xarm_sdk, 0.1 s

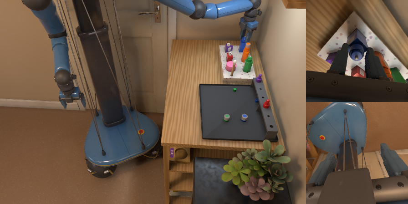R 148 -225 807, -14 2 -99, -35 -94 3, 94. L 203 821 942, 0 0 -100, 100 8 0, 36. Base. Camera 1224 -178 1821, -65 25 -72, 40 92 -5
right.set_servo_cartesian([147.5, -224.7, 807.1, 178.3, 7.8, -20.6])
right.set_gripper_position(850)
left.set_servo_cartesian([202.9, 821.2, 942.4, 180.0, 0.1, 94.6])
left.set_gripper_position(325)
base.move(0.0, 0.0, 0.0)

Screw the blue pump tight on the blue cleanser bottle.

right.set_servo_cartesian([147.5, -224.8, 807.0, 178.3, 7.8, -20.6])
left.set_servo_cartesian([202.9, 821.3, 942.1, 180.0, 0.1, 122.6])
base.move(-0.2, 0.1, 0.0)
